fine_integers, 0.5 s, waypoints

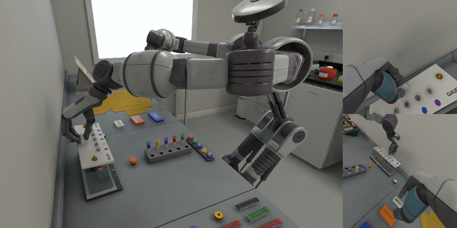R 680 -101 246, 0 0 -100, 82 57 0, 22, tips 21 29 153, 23 87 155, 9 54 93. L 923 320 165, 3 -1 -100, -95 -31 -2, 6, tips 22 -45 153, 34 -71 154, 9 -71 154. Base. Camera 704 1020 544, -15 -90 -40, -99 16 1
68026,-10116,24576,14511,27809,5,2155,2123,2878,15324,2257,8706,15461,879,5441,9291,92270,32022,16548,-25326,18401,-369,592,2228,-4487,15267,3397,-7121,15374,914,-7118,15354,0,0,0

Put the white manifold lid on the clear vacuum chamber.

68050,-10069,24560,14406,27858,-12,2168,2132,2828,15309,2192,8719,15437,796,5457,9329,92894,32124,15348,-25631,18613,167,0,2586,-7636,13895,3067,-5743,14863,784,-5768,14723,43,-12,-1
